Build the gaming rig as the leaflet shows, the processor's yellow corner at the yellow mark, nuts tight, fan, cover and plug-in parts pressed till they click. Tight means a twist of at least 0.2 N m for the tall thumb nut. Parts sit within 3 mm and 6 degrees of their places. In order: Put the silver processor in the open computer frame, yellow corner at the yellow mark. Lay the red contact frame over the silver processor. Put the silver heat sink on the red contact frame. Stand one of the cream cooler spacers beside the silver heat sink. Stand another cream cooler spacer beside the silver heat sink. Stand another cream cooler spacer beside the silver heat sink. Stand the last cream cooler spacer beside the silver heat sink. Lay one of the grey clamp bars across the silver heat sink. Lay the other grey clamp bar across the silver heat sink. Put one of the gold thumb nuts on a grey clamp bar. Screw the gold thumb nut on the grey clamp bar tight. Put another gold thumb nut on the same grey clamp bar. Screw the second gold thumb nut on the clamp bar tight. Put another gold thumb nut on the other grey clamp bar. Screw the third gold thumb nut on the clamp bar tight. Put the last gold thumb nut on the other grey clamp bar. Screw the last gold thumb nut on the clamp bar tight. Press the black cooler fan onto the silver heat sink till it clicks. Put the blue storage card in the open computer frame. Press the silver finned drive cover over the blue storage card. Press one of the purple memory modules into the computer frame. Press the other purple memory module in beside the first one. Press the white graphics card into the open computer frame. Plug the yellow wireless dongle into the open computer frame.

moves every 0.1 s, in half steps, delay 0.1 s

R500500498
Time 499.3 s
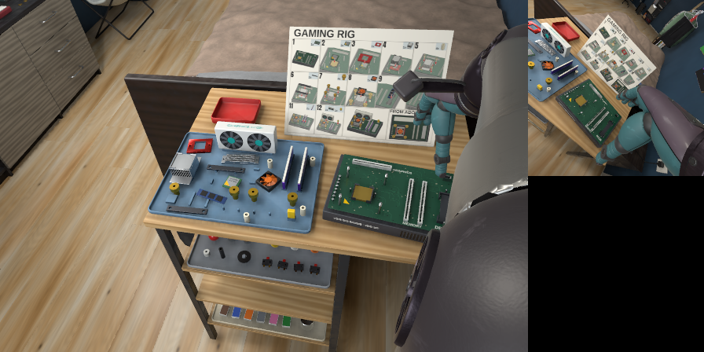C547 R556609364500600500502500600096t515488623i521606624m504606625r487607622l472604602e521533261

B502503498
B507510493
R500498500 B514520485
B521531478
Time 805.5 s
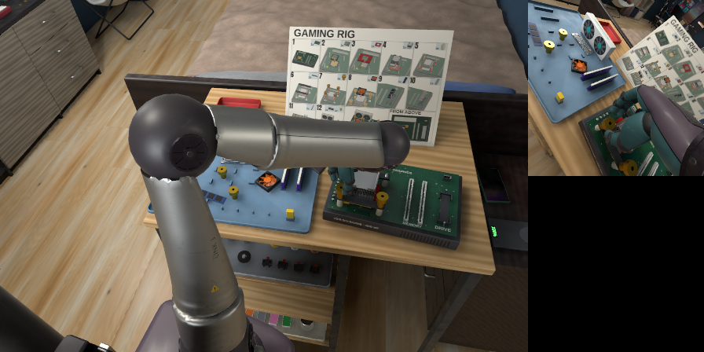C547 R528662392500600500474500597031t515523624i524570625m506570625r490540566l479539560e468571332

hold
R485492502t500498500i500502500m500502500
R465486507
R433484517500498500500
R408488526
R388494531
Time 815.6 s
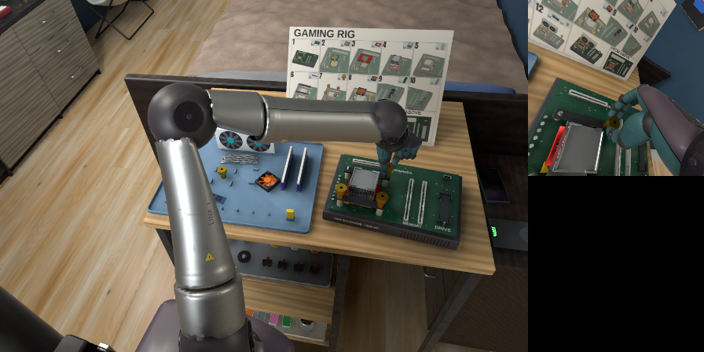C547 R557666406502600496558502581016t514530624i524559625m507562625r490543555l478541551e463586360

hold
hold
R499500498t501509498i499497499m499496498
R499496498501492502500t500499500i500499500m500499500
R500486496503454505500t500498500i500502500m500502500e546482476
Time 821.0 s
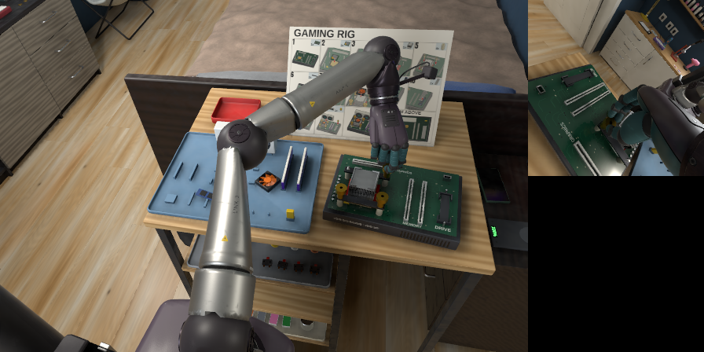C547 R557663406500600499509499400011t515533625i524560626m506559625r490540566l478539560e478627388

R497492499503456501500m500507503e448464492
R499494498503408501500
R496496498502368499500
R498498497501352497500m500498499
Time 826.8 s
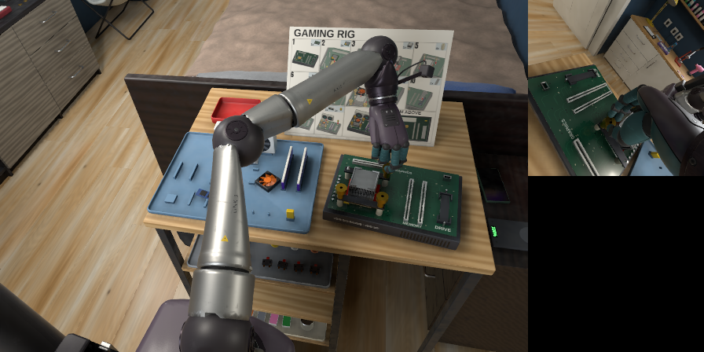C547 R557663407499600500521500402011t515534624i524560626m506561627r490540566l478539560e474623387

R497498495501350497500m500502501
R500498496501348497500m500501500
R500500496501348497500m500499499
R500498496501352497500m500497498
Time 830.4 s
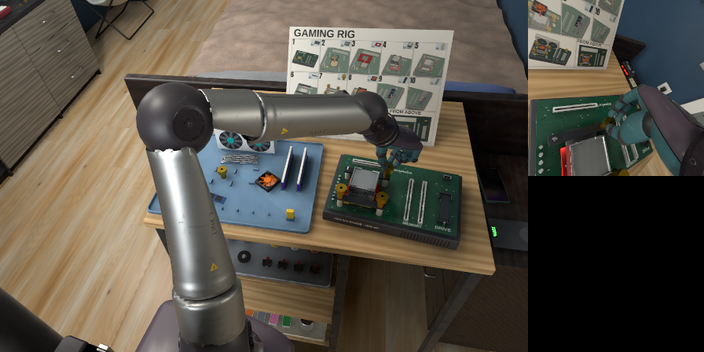C547 R558663406500600500590500544011t516534625i524560625m506559624r490540566l478539560e461581352

R497510499498648501500t499499500e444678654
R496512500498652501500m500504504e501670633
R498512501498656501500e557646606
R497512499499656503500e606614578
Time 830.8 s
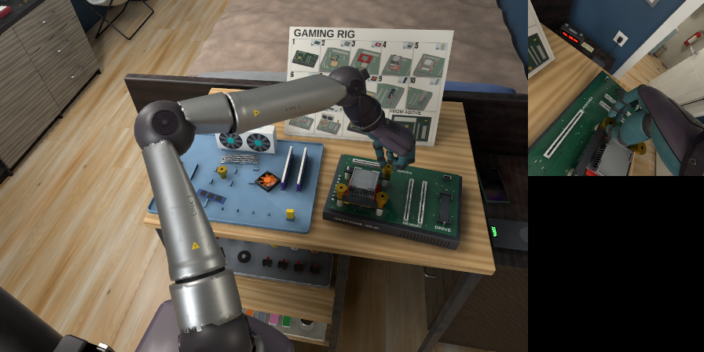C547 R558663406500600500594500466012t516533625i524560625m506560626r490540566l478539560e450607377

R500514500501656502500t500501500m500503502e641588555
R500514500501646502500e653566531
R500514500499604503500
R497514499499558503500
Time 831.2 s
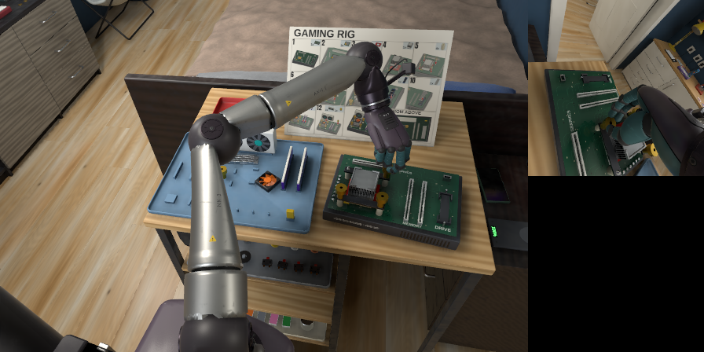C547 R557663406501600500533500406012t515534625i524560625m506560626r490540566l478539560e469623388

R497512499
hold
hold
R498502501
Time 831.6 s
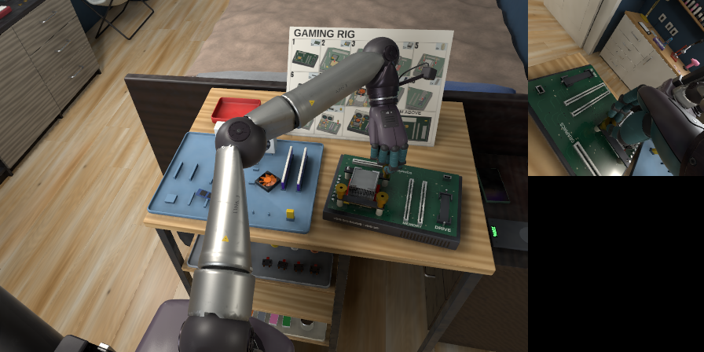C547 R557663406501600498509498400011t515534625i524560625m506559625r490540566l478539560e478625388

R498496501503492501500t499500500
R498494501503452501500
R498496501503404501500
R497496499503366501500m500503501e356446475
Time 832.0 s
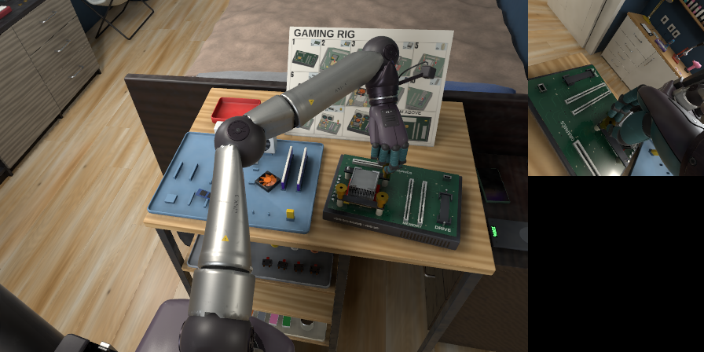C547 R557663406500600499515499401011t515534625i524560625m506560627r490540566l478539560e476624388

R498498497502352499500
R500498496501348497500m500502500
R500498496502348496500m500501499
R500500496502350496500m500499499
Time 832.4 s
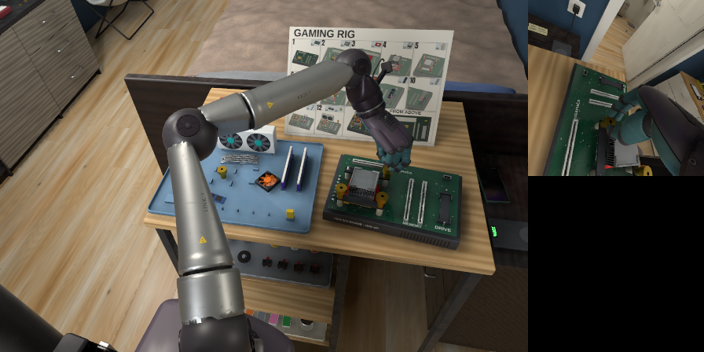C547 R557663407498600500582502442012t515534625i524560625m506562627r490540566l478539560e454612381

R500500496502354496500m500498499
R500500496502364496500m500498499
R500500496503374498500m500498499e609374349
R501498497503382498500
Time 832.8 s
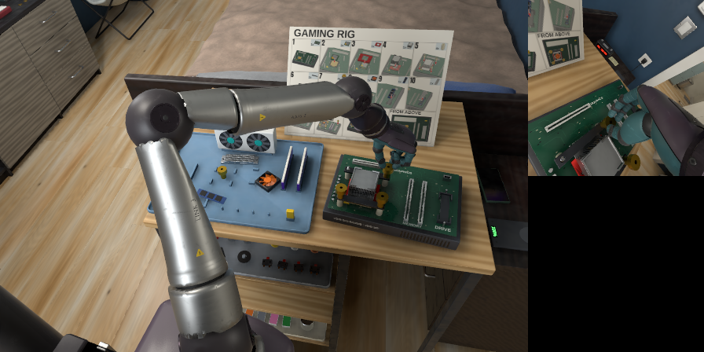C547 R557663406498600499597502523011t515534625i524560625m506560625r490540566l478539560e455587360

R501496497503388498500
R502492499503390498500
R502492499504386500500m501503502e600490449
R502492499504374500500i500499500e600510484
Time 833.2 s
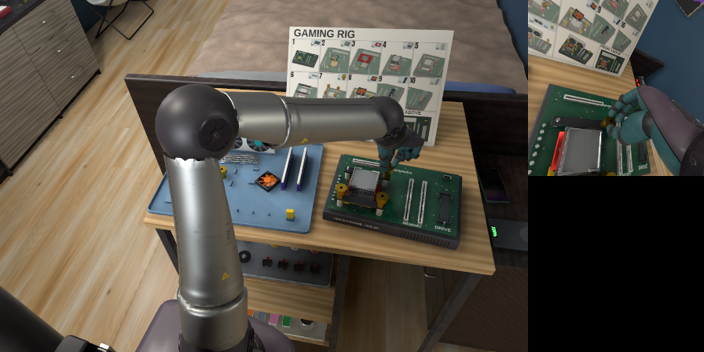C547 R557663406499600498562502578010t515534625i524560625m506558624r490540566l478539560e475574340

R502494499505364501500
R503494501505354501500
R503496498504350502500
R503498498502348503500m499500500
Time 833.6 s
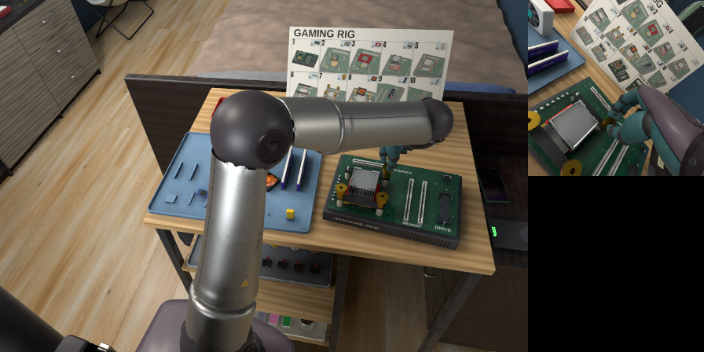C547 R557663406501600499491502600011t515534625i524560625m507560626r490540566l478539560e492577339

R502498496502348503500e610588557
R502498496499348503500
R502502496499366503500
R501510497499412503500
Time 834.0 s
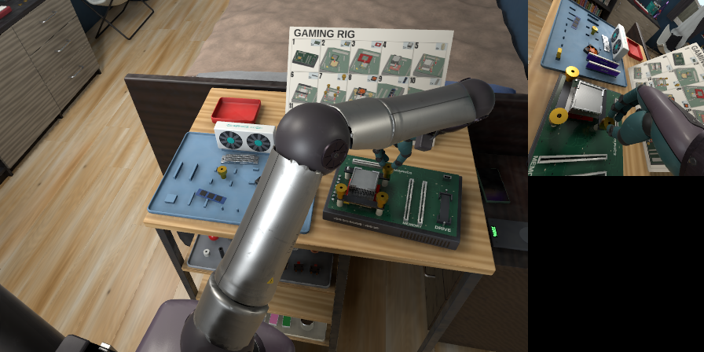C547 R558663406501600500417501556011t515534625i524559625m506560626r490540566l478539560e510590348

R500516496499476503500
R500512496498552501500
R500510496498608501500e448436461
R501510495498642501500t501500500m501501501e422416449
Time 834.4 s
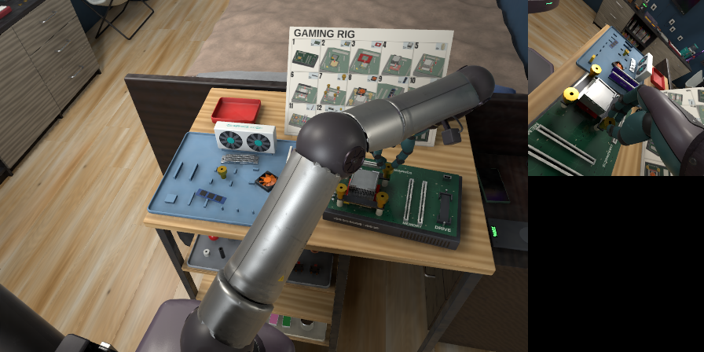C547 R557664406500600501405500530011t514534625i524559625m506559624r490540566l478539560e515596351

R501510495498652501500e403414449
R500508493498656501500m501502502e392420449
R499508494498654501500t502501499e385432453
R498510492501652502500t503501499e384446460
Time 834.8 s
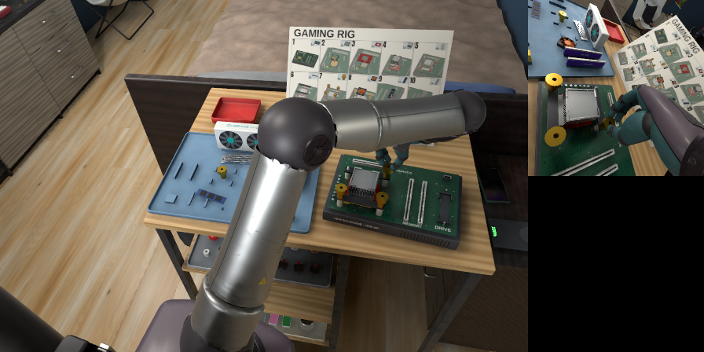C547 R558664407501600500457500590011t513533625i524559625m507559624r490540566l478539560e500582343

R498510492501646502500m500502503
R498510492500636500500m500503503
R498512492498624501500t501499501
R497514495498616501500t500502499i500498499m499500500l501500499e394516560
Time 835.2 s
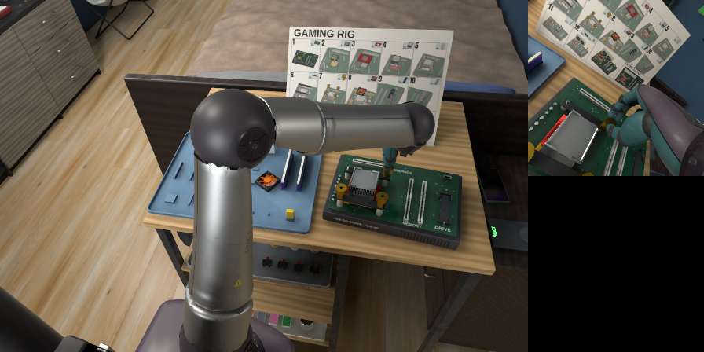C547 R557664406500600500538500592010t516534624i524559625m507560625r490540566l478539560e482575338

R497514495501614502500t500507498i499496499m499497499r500500497l501500498e380544599
R498514497500614500500t499500500i500501500m500500501r499500500l501500500
R496510498498622501500r500500501l500500501
R497510499498632501500t498497502m500501503
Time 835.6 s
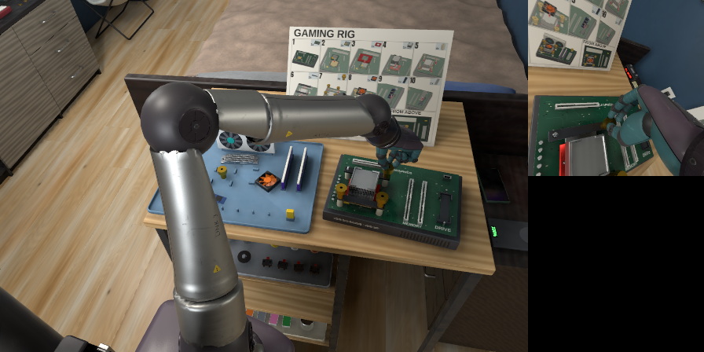C547 R557664406499600501587500550007t516536623i523558625m506559623r490540565l479539559e464579350

R497508499498644501500t498496502
R497510499500650500500i500501501m500502504
R497510499500654500500t499496501
R497512499500656500500e587628590
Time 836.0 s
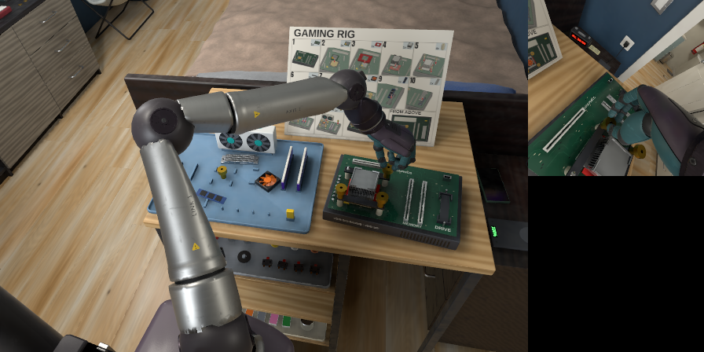C547 R558663406500600500597501474010t515534625i524560625m506559624r490540566l479539560e450604375

R498512501498656501500t500499500e627604566
R498514501499654503500t501501499i500499499e655580543
R500512500499624503500m500503502
R500512500501576502500
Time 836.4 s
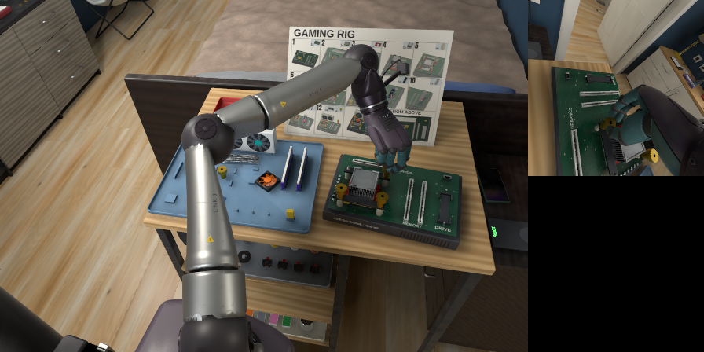C547 R557663406501600500541499409012t514532625i524560626m506559625r490540566l479539560e466622387

Rm501503503
Rm501504503
hold
Rm500505503
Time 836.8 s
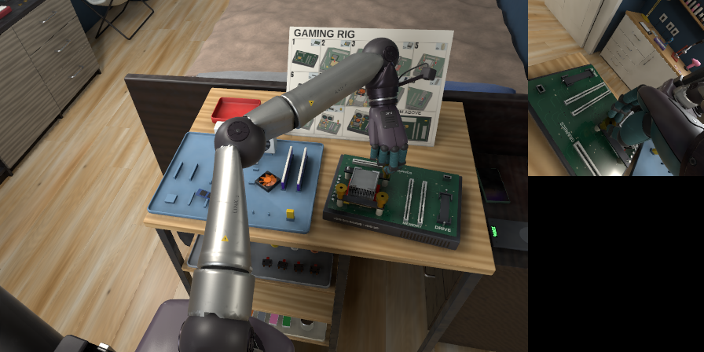C547 R557664406500600499509499400010t515533624i524559625m507558625r490540566l479539560e477625388

hold
R498502501
R498494501503490501500
R498494501503448501500m500505503
R499496498503400501500m500505503e386466490
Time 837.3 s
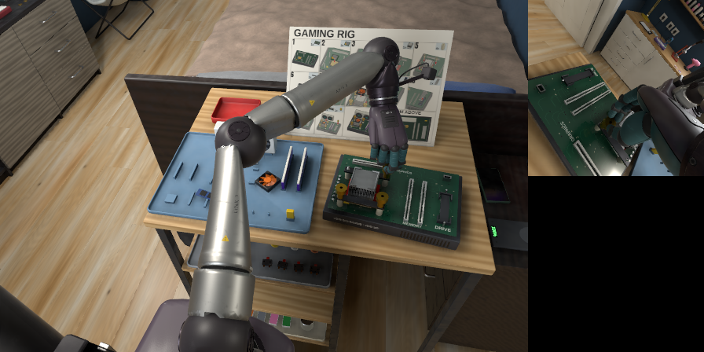C547 R557663406500600499510499401011t515533624i524559625m506560626r490540566l479539560e477625388

R498498497502366499500m500504502
R498498497501352497500
R500498496501348497500m500503501
R500498496501348497500
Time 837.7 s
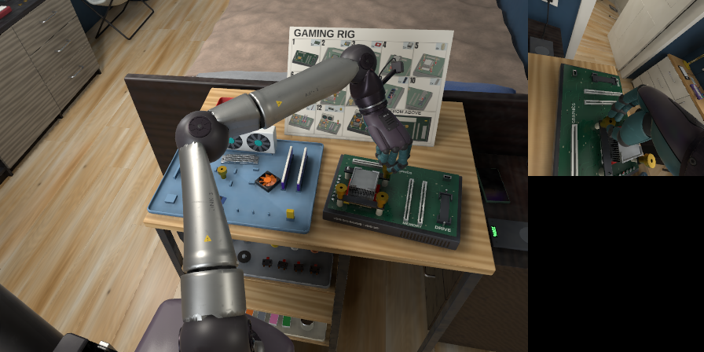C547 R557663407498600500568501427012t515533624i524559625m506561627r490540566l479539560e458616384

R501500495502350496500m500501500e477356381
R501502495502354496500
R501502495502366496500m500497498
R501498497503376498500
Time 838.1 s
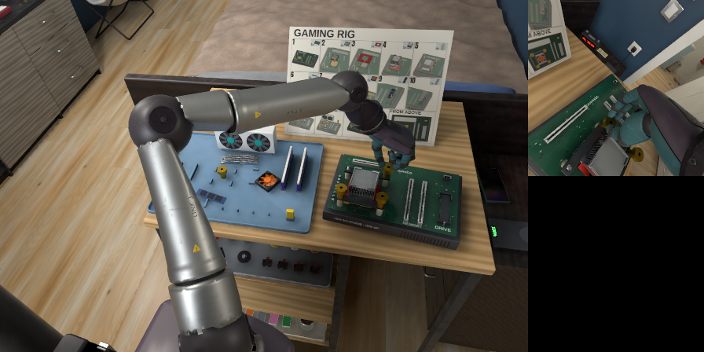C547 R557663406498600499600502506013t515533624i524559625m506563627r490540566l479539560e451594366

R499496498503384498500m500497498
R498494501503388498500
R499492498503390498500m500498499e607466418
R499492498504384500500e599490456
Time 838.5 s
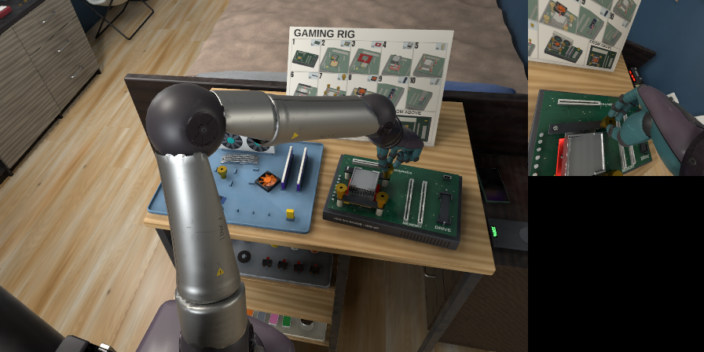C547 R557664406499600498573502569012t515533624i524560625m506561626r490540566l479539560e471576343

R499492498505374501500m500497499
R500494500504362502500
R500494500504352502500
R500496500504348502500m501496498
